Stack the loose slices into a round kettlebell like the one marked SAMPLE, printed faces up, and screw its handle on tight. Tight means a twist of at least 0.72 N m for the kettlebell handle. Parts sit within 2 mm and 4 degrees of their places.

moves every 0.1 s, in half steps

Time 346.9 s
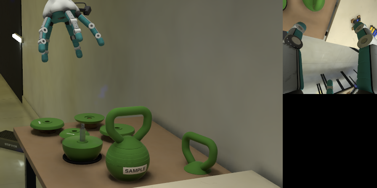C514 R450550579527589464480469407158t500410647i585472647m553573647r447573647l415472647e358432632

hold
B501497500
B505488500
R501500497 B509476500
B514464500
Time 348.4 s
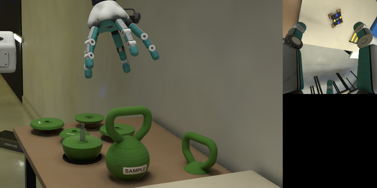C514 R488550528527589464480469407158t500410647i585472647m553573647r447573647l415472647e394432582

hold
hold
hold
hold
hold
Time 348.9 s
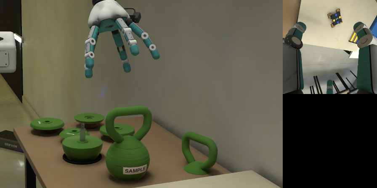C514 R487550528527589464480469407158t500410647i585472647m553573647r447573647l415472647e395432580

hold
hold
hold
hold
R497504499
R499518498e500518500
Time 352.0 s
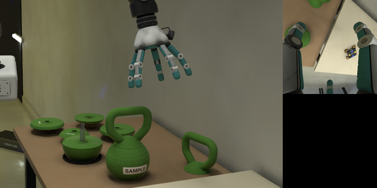C514 R515570586525595483489485402158t500410647i585472647m553573647r447573647l415472647e413456586

R514516628511494506500
R508518628510496507500
R500522630510496507500
R491524629510494507500
R484528628510494507500
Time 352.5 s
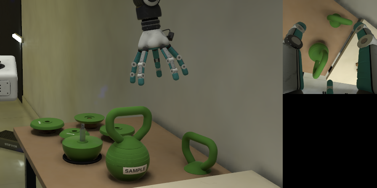C514 R516576621519598491494492401158t500410647i585472647m553573647r447573647l415472647e421461596

R479530626508494507500
R473532623506494508500
R466534619506496508500
R458536616506496508500
R453538614506494508500
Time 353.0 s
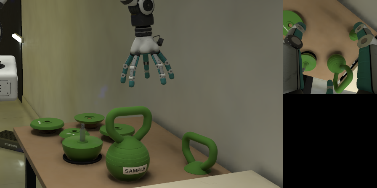C514 R507586654512599496499496400158t500410647i585472647m553573647r447573647l415472647e427467610

R446540613506494508500
R441540611506496508500
R435540607504496509500
R432542602504494509500
R435538589504494509500
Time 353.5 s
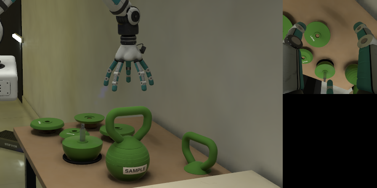C514 R491597684504600499504499400158t500410647i585472647m553573647r447573647l415472647e428475625

R443530572503496507500
R458520548502498505500
R474512530502498504500
R486506513
hold
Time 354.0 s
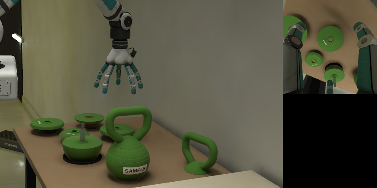C514 R482602694500600500506500400158t500410647i585472647m553573647r447573647l415472647e427479632

hold
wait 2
R498496496
R498496495
R498496495
hold
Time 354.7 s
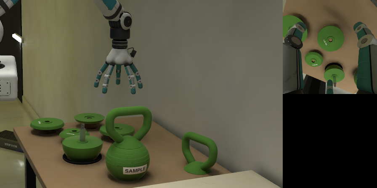C514 R482602694500600500506500400158t500410647i585472647m553573647r447573647l415472647e427479632

hold
hold
R498506496t500503500i497501500m498497500r502497500l503501500
R498520496t500505500i495502500m497496500r503496500l505502500
R499542494
R498562492t500508502i488504503m493490503r507490503l512504503
